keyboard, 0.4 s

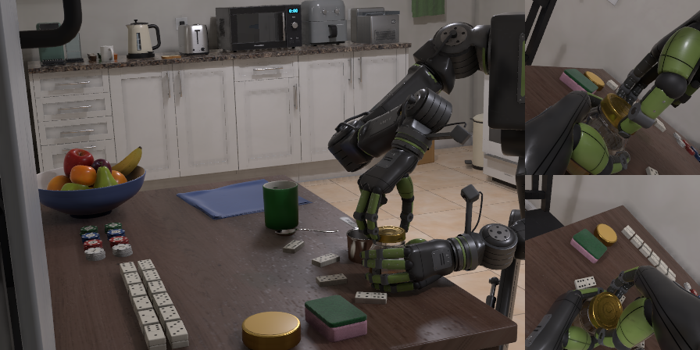R 202 404 1229, 1 100 0, -88 0 -48, 52, tips 15 12 124, 24 79 126, 6 78 126, -10 43 55, -22 42 51. L 174 460 1237, -88 20 44, 46 12 88, 34, tips 16 -13 123, 26 -66 124, 10 -59 127, -12 -67 121, -27 -75 109. Camera 507, -1 24 97, 100 4 0

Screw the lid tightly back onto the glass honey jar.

R> f1 z16 thumb -2 -22 1 index 1 17 1 middle 0 18 1 ring 0 0 2 little 0 -1 1 L> x15
